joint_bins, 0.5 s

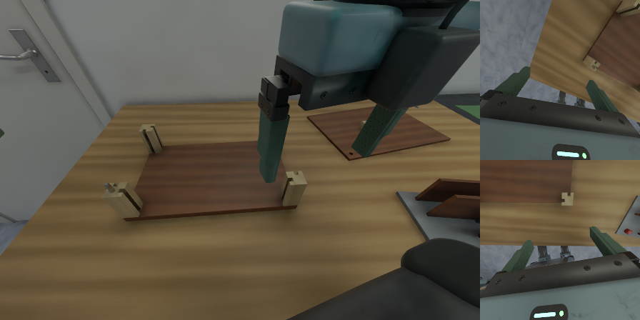R joints 156 39 -74 122 -50 105 -88, 334 -148 202, 0 0 -100, 0 -100 0, 110. L joints 163 46 -91 101 -59 110 -120, 454 240 224, 0 0 -100, 0 -100 0, 110. Torso joints 267. Base. Head -18 45. Camera 233 -25 329, 67 -22 -71, -31 -95 0

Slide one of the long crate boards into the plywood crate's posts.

85 116 170 127 116 155 149 255 90 125 171 125 113 149 138 255 154 128 128 128 128 128
